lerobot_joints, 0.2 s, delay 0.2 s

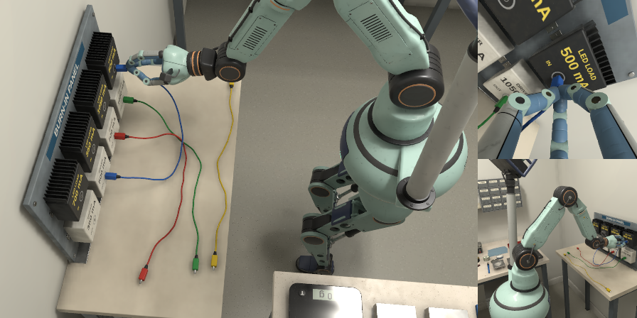R joints -7 29 120 -1 -53 59, 643 86 213, 97 13 -22, 23 -84 49, 0, tips 0 -3 145, 6 4 146, -3 6 146. Torso joints 291. Base. Camera 235 813 1147, 9 -50 -86, -97 -23 4
{"j1.pos": -7.1, "j2.pos": 29.1, "j3.pos": 120.0, "j4.pos": -0.6, "j5.pos": -52.8, "j6.pos": 59.1, "grip.pos": 0, "thumb_x.pos": 0.0, "thumb_y.pos": -2.7, "thumb_z.pos": 145.2, "index_x.pos": 6.0, "index_y.pos": 3.9, "index_z.pos": 146.2, "middle_x.pos": -3.1, "middle_y.pos": 6.3, "middle_z.pos": 146.4, "t1.pos": 290.7, "forward.pos": 0.0, "left.pos": 0.0, "turn_left.pos": 0.0}

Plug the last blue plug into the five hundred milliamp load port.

{"j1.pos": -6.4, "j2.pos": 33.0, "j3.pos": 116.7, "j4.pos": -3.3, "j5.pos": -57.8, "j6.pos": 60.4, "grip.pos": 44, "thumb_x.pos": 0.0, "thumb_y.pos": 33.2, "thumb_z.pos": 112.6, "index_x.pos": -35.9, "index_y.pos": -20.6, "index_z.pos": 94.5, "middle_x.pos": 37.2, "middle_y.pos": -21.7, "middle_z.pos": 91.7, "t1.pos": 290.9, "forward.pos": 0.1, "left.pos": 0.0, "turn_left.pos": 0.0}
